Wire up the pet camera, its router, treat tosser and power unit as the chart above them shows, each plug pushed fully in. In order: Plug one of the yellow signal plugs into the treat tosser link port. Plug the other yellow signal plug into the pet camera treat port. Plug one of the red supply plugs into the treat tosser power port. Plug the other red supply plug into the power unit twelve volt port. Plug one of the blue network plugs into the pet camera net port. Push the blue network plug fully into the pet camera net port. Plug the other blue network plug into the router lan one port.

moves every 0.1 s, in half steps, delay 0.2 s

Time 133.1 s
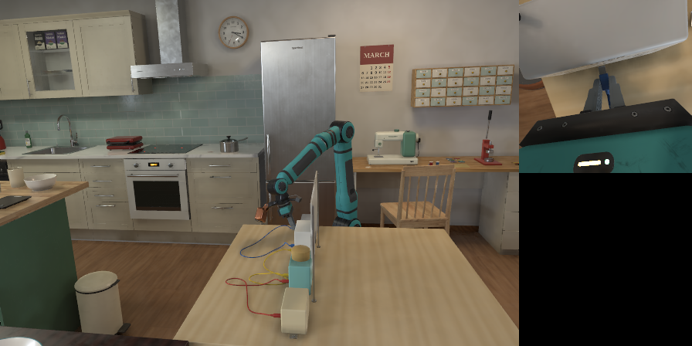C513 R540682730534594493481500402014

R521498497
R523498498
R523496498
hold
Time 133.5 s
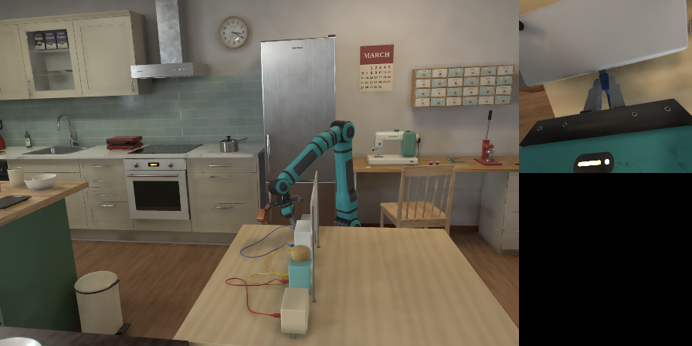C513 R542682730535593493481499402014

hold
R511498499500500496500
hold
hold
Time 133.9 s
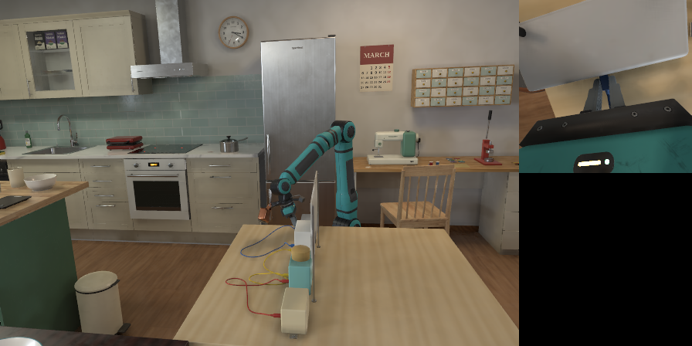C513 R543682730534594493481499402014

R504498500499500498500
R501496502501500502500
R498496501
hold
hold
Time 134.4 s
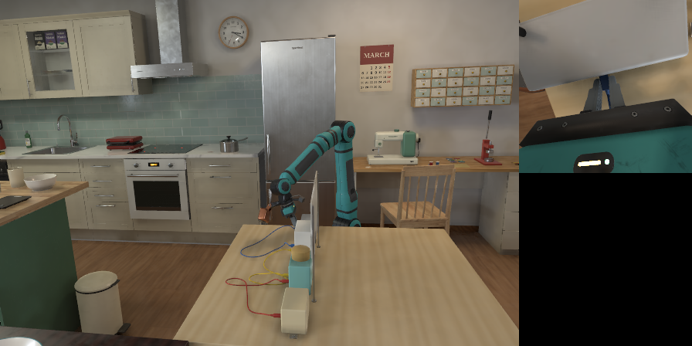C513 R543682730534594493481500402014

hold
hold
R501498502498500501516
hold
hold
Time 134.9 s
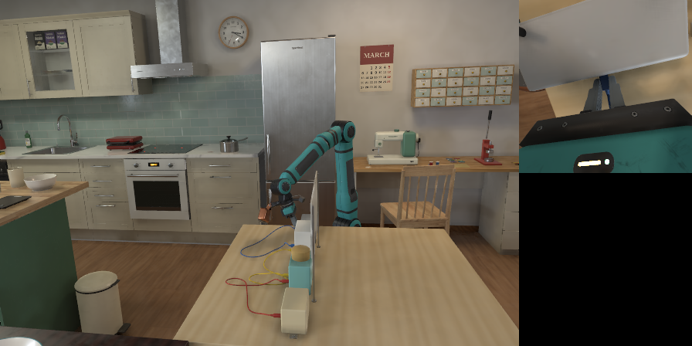C513 R543682730534594494481500402014

hold
R498488501
R490472502
R475448507
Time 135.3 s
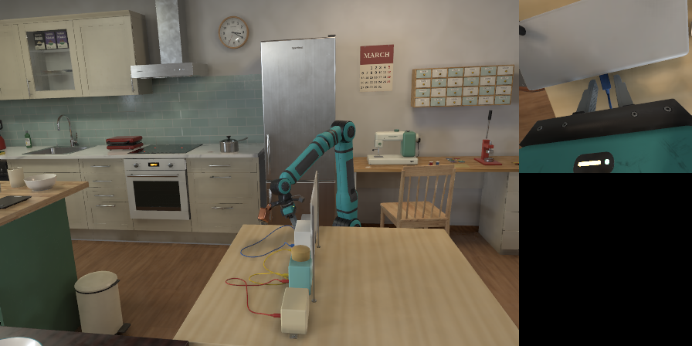C513 R543682730534594493481499402030

R458426515
R439414526500500500504
R422412540
R407416552502500499503
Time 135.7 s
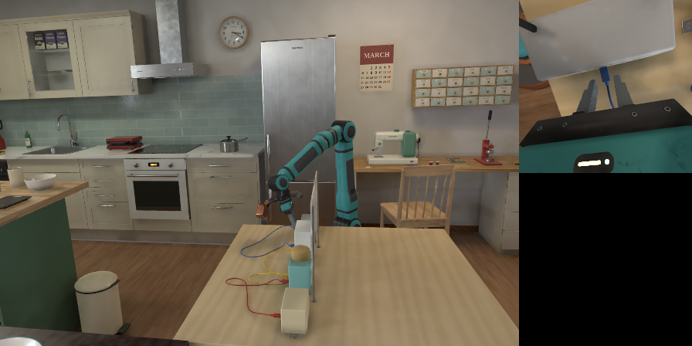C513 R538674731534594493481499402030

R399420558
R398422561
R402426559
R412432552503500501504
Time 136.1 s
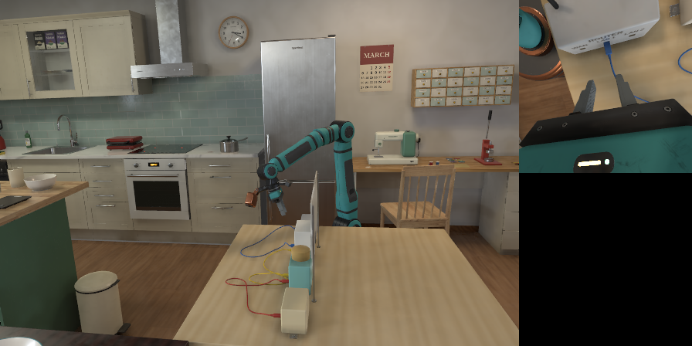C513 R523660739534594493481500402037

R425438544
R441446534
R453454526
R467466520
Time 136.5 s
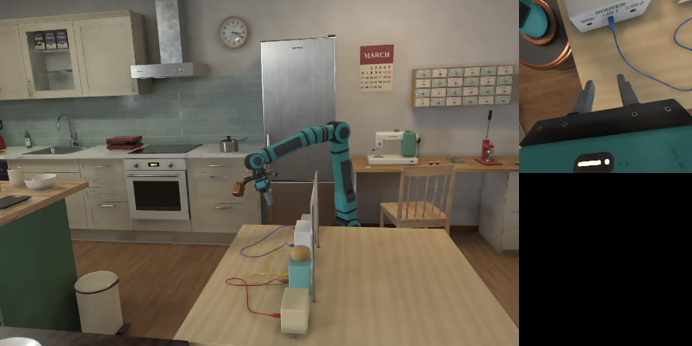C513 R508649747534594494481500402041

R484478512
hold
hold
hold
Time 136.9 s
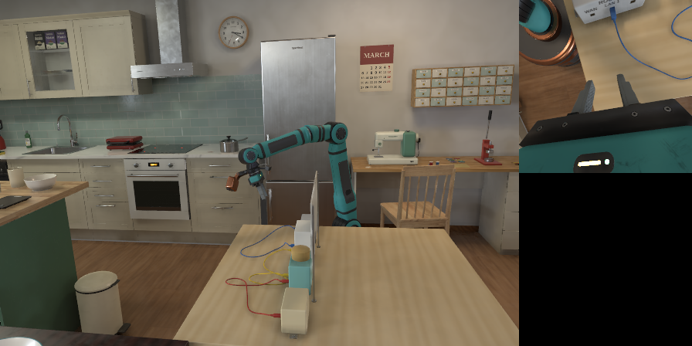C513 R502644750534594494481500402041

hold
hold
hold
hold
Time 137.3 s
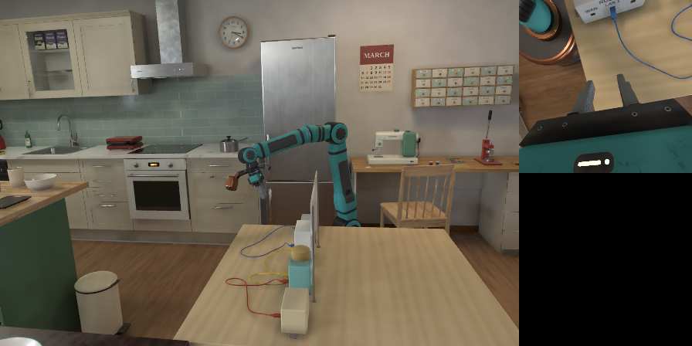C513 R502644750534594494481501402041

hold
hold
hold
hold
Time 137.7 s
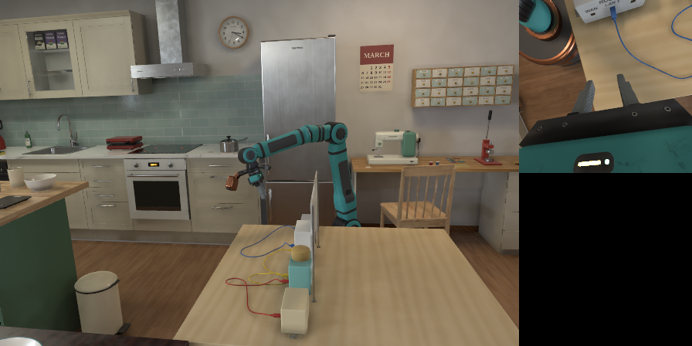C513 R502644750534594494481501402041

done
